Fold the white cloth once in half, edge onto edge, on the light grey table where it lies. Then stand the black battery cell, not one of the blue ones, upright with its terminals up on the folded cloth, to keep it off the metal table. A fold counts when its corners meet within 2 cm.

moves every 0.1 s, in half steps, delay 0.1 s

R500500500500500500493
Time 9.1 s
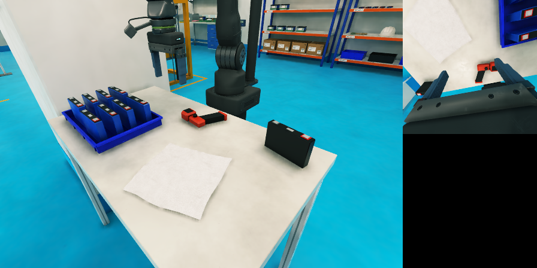C533 R474547404500600500429500571110

R500506500500502500500
R498514499500506500474
R494532498500512500500
R489552494500520500460
R486572493500528500472
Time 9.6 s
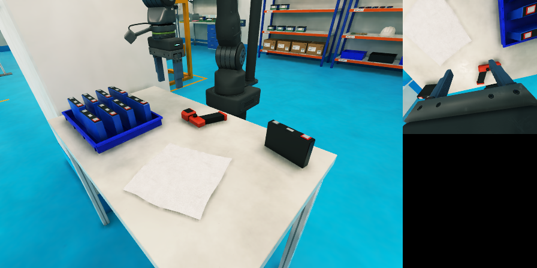C533 R473552403500600500434500575075

R484588492500532500471
R484594492500532500500
R485596495500530500489
R485598495499526502500
R486594493499518502497
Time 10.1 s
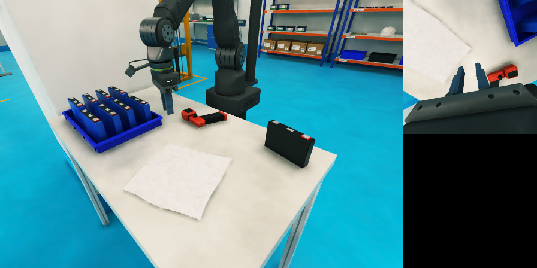C533 R469575401500600500457500590027

R489588494500512500500
R491580497500508500500
R492564497
R494542498
R498520499
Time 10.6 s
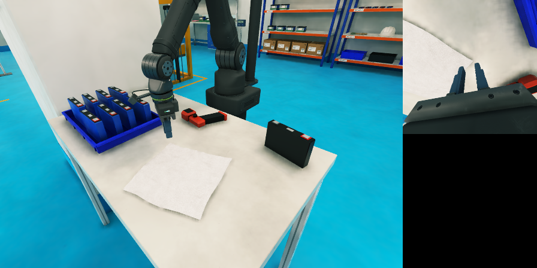C533 R467596400500600501465499594024

R500508500
hold
hold
R502510501
R502520501
R504532501
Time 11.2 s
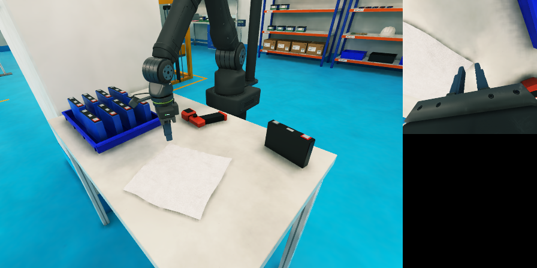C533 R467598400500600500465500594024

R506536502
R504532501
R502522501
hold
hold
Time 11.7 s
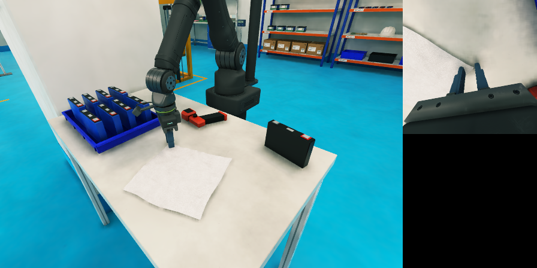C533 R467606400500600500465500594024

R500504500
hold
R500504500500500500496
hold
R501504498500500500492
hold
R503504499500500500495
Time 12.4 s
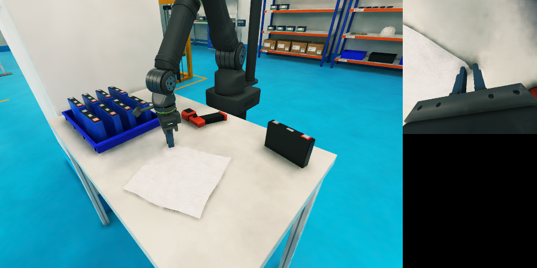C533 R468606400500600500465500594016

R503504497
R503504499500500500495
R501504498502500501495
R501504498
R501504496
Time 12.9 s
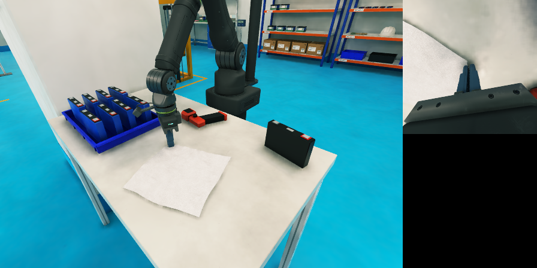C533 R468606399500600500465500594003

R501504498500500500495
R501504498
R501504498
hold
hold
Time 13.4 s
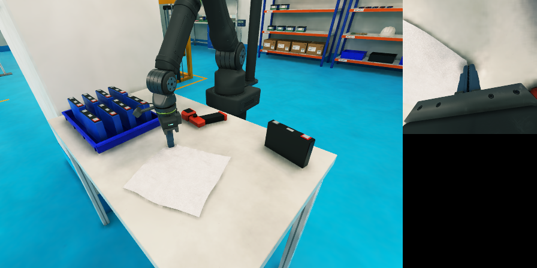C533 R468606399499600500465500594002

hold
R505492487
R508480471500498500500
R513462451500494500500
R518450436501490498500
R523446428500488500500
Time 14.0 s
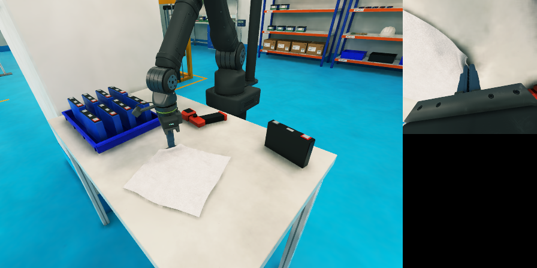C533 R470602393499600500463500593002

R529450423500484500500
R535456423498482499500
R539464425498482499500
R546470423500480500500
R552480425500480500500
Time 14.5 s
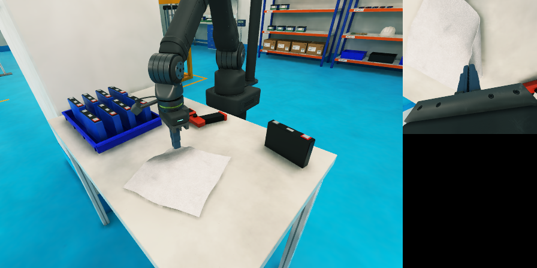C533 R478589374500600500450500587002

R556488426500480500500
R559496429500480500500
R565502430501480498500
R567506435499480497500
R574506441498476499500
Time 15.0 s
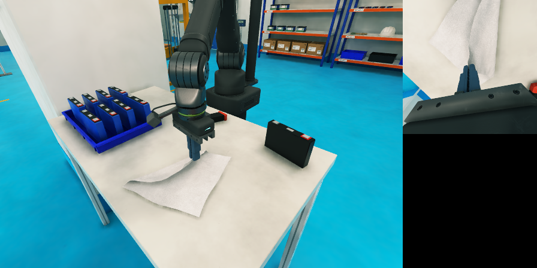C533 R494587355500600501436499576002

R575502454498474499500
R569492490500468500500
R555480530500462500500
R535472563500462500500
R515476584500466500500
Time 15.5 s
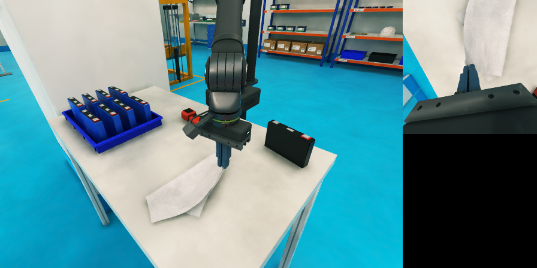C533 R512585350500600500418500557002

R504486592501468498500
R505504589501466498500
R515534573502464501500
R526562554502462501500
R532580530502464501500
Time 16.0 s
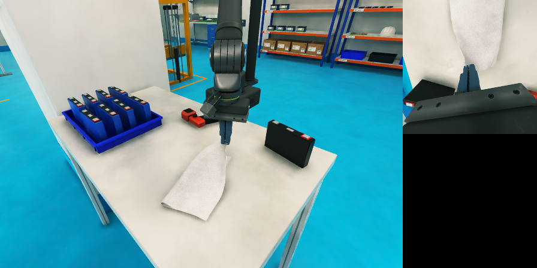C533 R514585371500600499404500528002

R532580518500468500500
R527568507500474500500
R518546502498482499500
R509524499
R502508501500498500500
